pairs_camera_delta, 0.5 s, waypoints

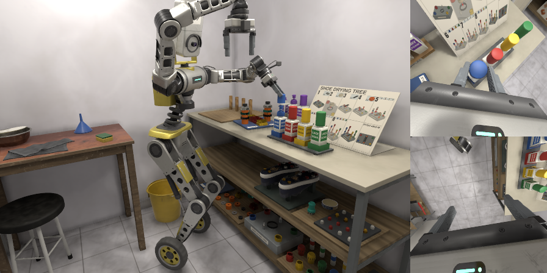R 137 -329 1022, 5 95 30, 85 -19 49, 110. L 401 -227 1379, 60 80 -4, -43 29 -85, 39. Base. Camera 1231, -4 -95 -30

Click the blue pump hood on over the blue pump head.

R: position x=+0 y=+0 z=+0 | L: position x=+0 y=+8 z=-2 rotation rx=+0.0 ry=+0.5 rz=+0.1 grip=-39 | base forward=+0 left=+0 turn_left=+0.0
